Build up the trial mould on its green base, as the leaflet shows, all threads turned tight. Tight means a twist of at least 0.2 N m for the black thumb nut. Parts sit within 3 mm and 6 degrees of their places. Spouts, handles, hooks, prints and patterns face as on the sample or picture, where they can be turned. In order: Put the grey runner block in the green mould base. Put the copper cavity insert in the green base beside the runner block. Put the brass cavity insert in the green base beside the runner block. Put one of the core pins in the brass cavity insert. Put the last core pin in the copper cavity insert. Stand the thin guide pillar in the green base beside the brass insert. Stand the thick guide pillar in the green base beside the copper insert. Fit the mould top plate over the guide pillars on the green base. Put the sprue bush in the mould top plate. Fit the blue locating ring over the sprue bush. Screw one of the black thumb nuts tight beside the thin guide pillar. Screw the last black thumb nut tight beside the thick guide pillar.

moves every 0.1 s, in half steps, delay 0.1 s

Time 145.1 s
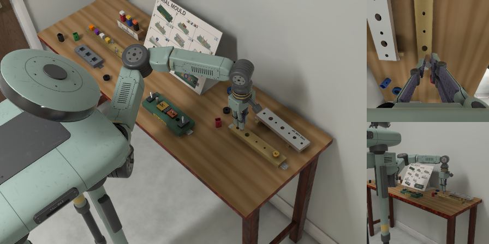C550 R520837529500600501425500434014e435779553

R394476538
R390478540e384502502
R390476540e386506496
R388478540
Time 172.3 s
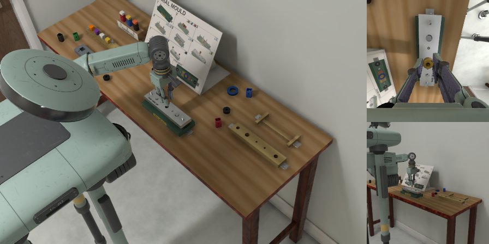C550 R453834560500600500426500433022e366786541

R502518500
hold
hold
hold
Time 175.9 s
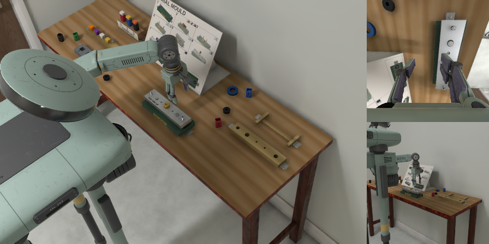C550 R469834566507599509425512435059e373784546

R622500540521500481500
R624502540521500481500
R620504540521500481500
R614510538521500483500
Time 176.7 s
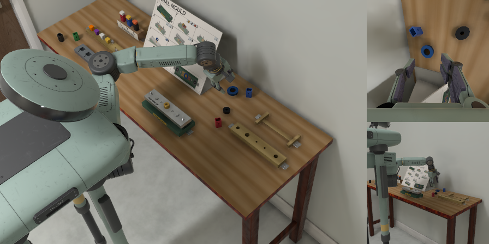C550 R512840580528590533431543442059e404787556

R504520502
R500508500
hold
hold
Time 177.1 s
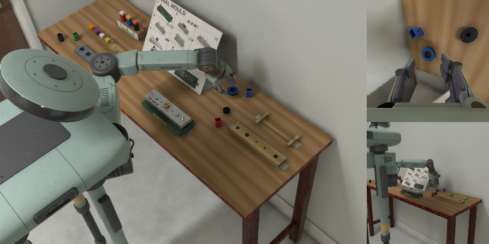C550 R513843581530589535431545443059e404790557

hold
R504506506494500504500
R509510512489500511500
R513518517479500517500
R515522521471500524500
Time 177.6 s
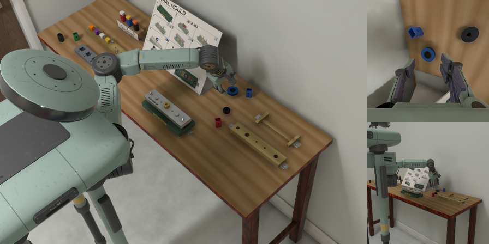C550 R513844582527591532430541441059e407790557

R519530521465500528500
R519534519465500530500
R513534511473500523500
R506530508481500517500
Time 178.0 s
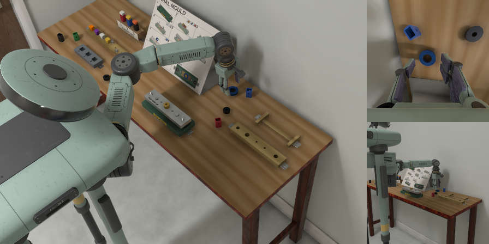C550 R517850586508599509425512435059e424793558

R500528504490500509500
R500524502
hold
R500504500
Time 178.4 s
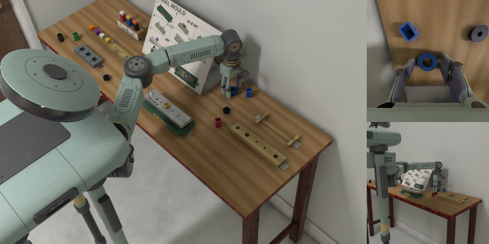C550 R518856587500600499424500435059e432796557

hold
hold
R500500500500500500460
R500500500500500500460
R500500500500500500460
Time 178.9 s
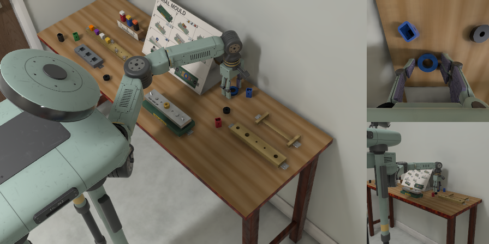C550 R518857587501600500424501435059e432796557

R500500500500500500460
R500500500500500500460
R500500500500500500490
R500500500500500500490
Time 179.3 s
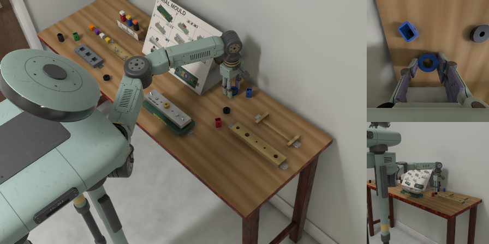C550 R518857587501600500424500435044e432796557

R500500500500500500490
hold
hold
hold
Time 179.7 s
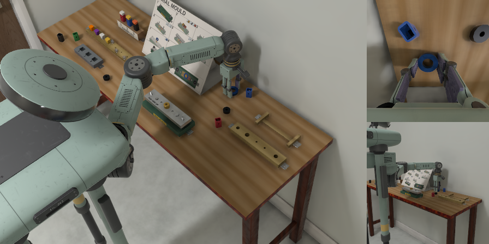C550 R518857587501600500424501435043e432796557

hold
R500484500
R498466500
R494440496
R487426491
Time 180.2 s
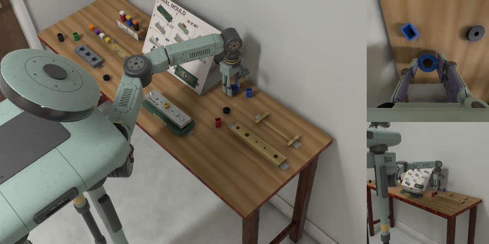C550 R518852587501600500424500435043e432795557

R473424481
R457430472
R438452459
R421472448
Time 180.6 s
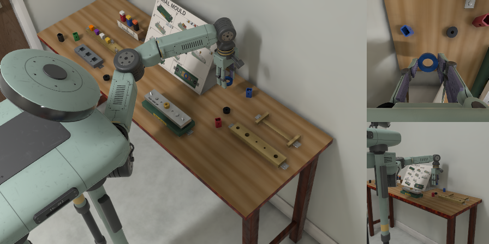C550 R511837583501600501424501435043e426787556

R407488445e400498499
R399496445e394504494
R389502450
R388500456
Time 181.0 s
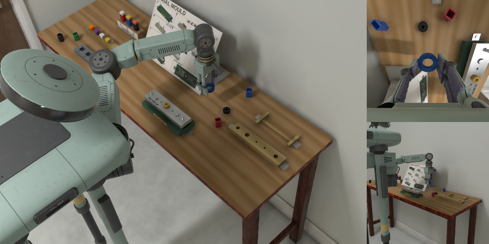C550 R491834571501600501424502435043e405785556

R384500464
R384500470
R389502476
R401502479
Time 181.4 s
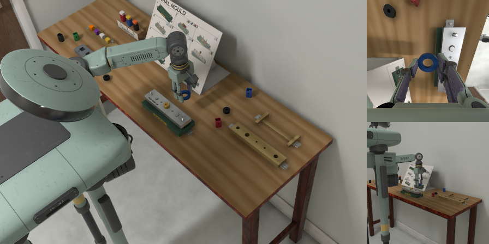C550 R467834564501600501424501435043e381785549

R423504484
R443508487
R470516494
R490522499
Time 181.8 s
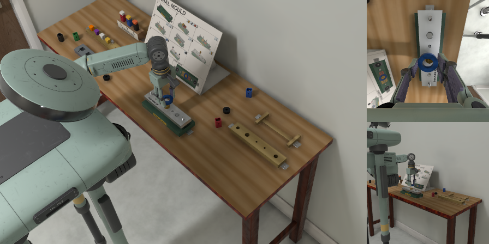C550 R453835561501600500424501435043e365787541

R498518500
hold
hold
hold
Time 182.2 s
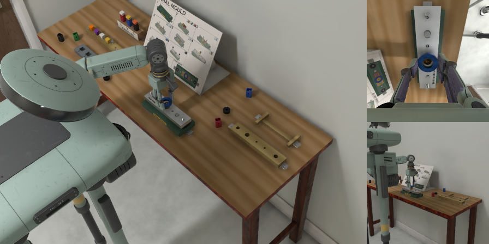C550 R452838561501600500424500435043e364789541

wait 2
R500502502
R500506502
R500510502
R500510500
R500510500
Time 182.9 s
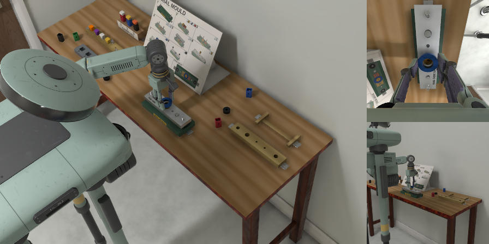C550 R452839561501600500424500435043e364789541

R500510500
R500510500
R500510500
R500510500
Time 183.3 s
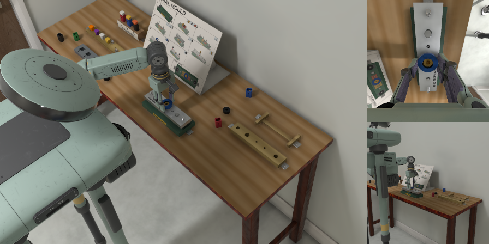C550 R452841561501600500424500435043e364791541

R500510500
R500510500
R500508500
hold
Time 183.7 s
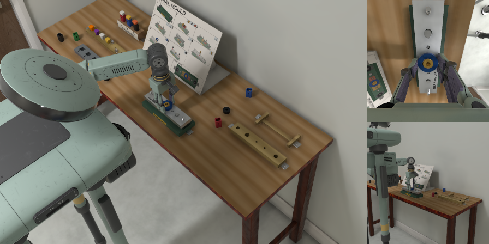C550 R452843561501600500424500435043e364792541

R500504500
hold
hold
R500500500
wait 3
R500500500500500500510
hold
hold
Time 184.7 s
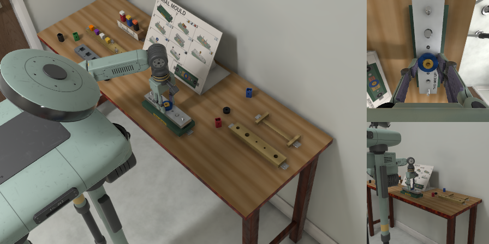C550 R452844561501600500424500435044e364792541

hold
hold
hold
R500484500
R498470502500496500500
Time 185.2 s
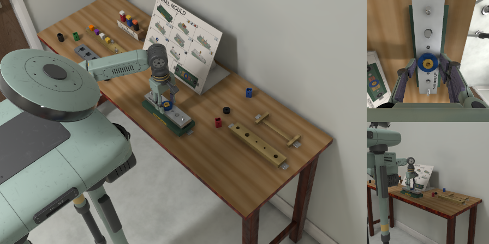C550 R452844561501600500424500435053e364792541

R487462511500486496500
R469464522498472494500
R450472537497456490500
R436482547497440488500
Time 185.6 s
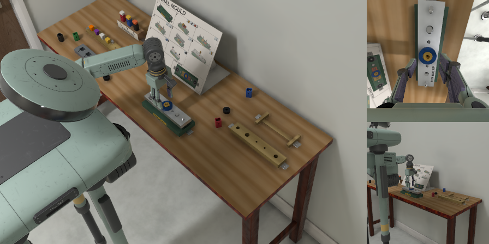C550 R449837563503600500431502427053e361789539

R429494554499432486500
R425498556501430484500
R423500560503428484500
R423500560505428486500
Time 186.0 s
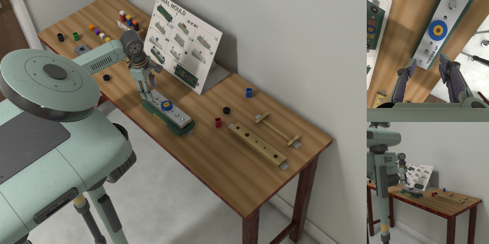C550 R435835574513599502472506404053e350791528

R421500560507428488500
R421500560509428487500
R421500560509428487500
R421500558511430489500
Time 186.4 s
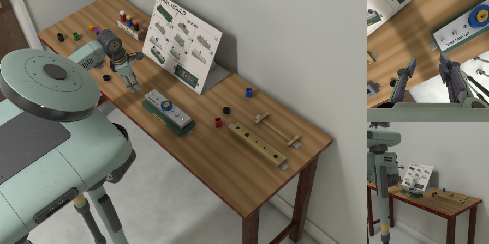C550 R420834585518597513518510402053e341793518

R421500558514430493500
R421500558516428495500
R421502560516428495500
R423508558516430497500
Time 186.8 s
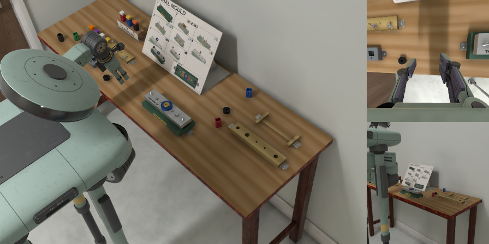C550 R401835599513594532570515430053e337793511

R434520547514438499500
R450530537512446501500
R471534522508462502500
R486530509506476502500
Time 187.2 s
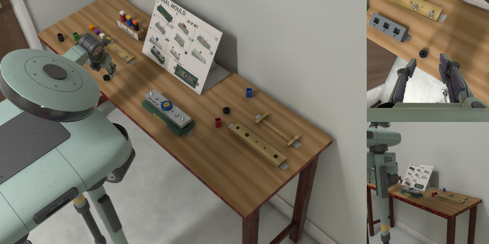C550 R388838609497590543593518469053e337792510

R498518502504488502500
hold
hold
hold
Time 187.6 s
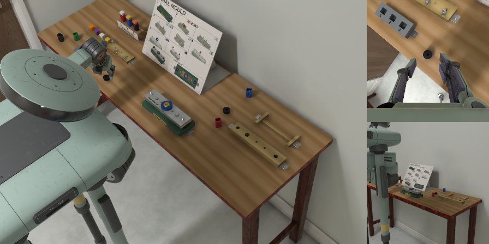C550 R386842611491589545596520481053e337793511

hold
R498506506492500498489
R497510512482500497500
R495516520472500493500
R493522526464500492500
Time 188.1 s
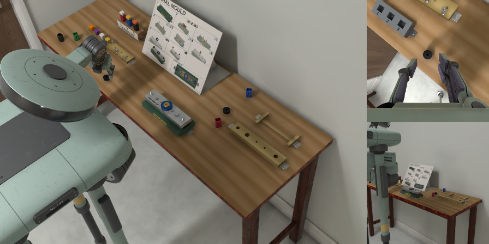C550 R386843612491590542596518480050e339793514

R494528530456500492500
R495532528454502492500
R497532518464502492500
R498532508476500495500
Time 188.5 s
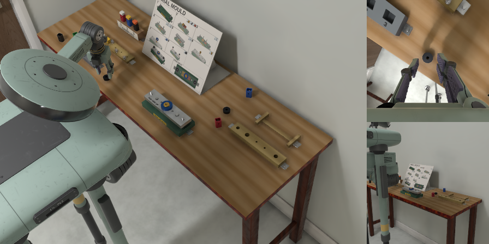C550 R384849618497599511597505476042e349794528

R498528502488498499500
R500524500
hold
hold
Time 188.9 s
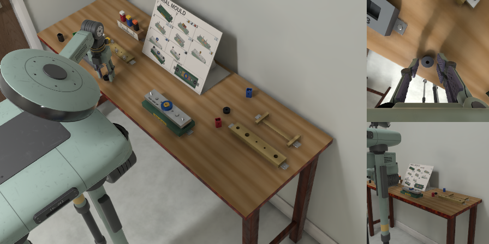C550 R384854619500600499597500476042e354797534

hold
R500500502
R500500502500500500460
R500500500500500500460
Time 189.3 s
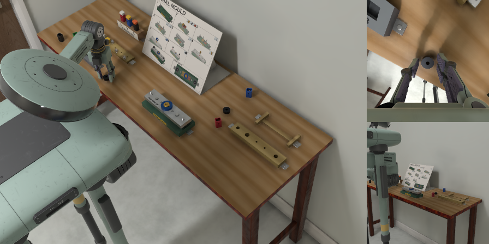C550 R384855619500600499597500476042e354797534

R500500500500500500460
R500500500500500500463
R500500500
hold
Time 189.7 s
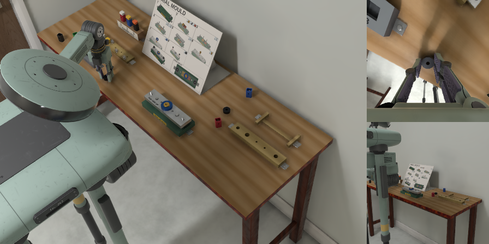C550 R384855619500600499597500476028e354797534

hold
hold
hold
hold
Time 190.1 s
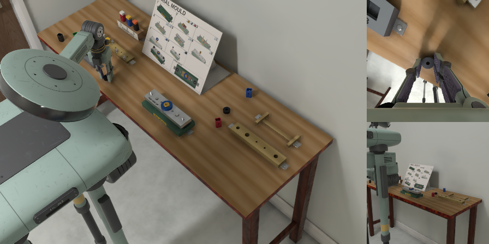C550 R384855619500600499597500476028e354797534

R502486498500496500500
R508470496500490500500
R521458485502474500500
R535458472500458500500
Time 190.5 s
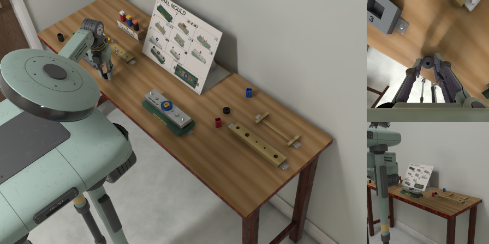C550 R385852619500600499598500479028e354796534

R550460459500446500500
R564464451500436500500
R571470446500432500500e496482492
R575474444498430498500
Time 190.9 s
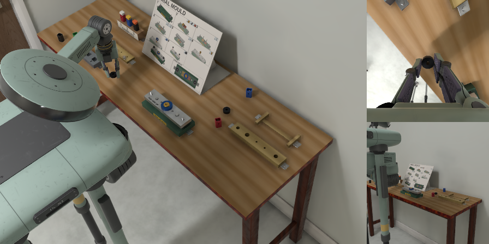C550 R397843609499600501598500522028e352790531

R571478444498432498500
R573478442500428500500
R573478444500428500500
R573480444500432498500
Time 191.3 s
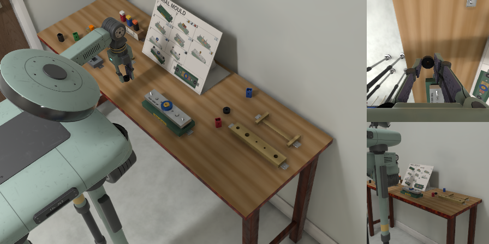C550 R410839599500600501579500562028e352786530

R575480444500430498500
R571480446498432500500
R568482450498438500500
R558486457500448498500
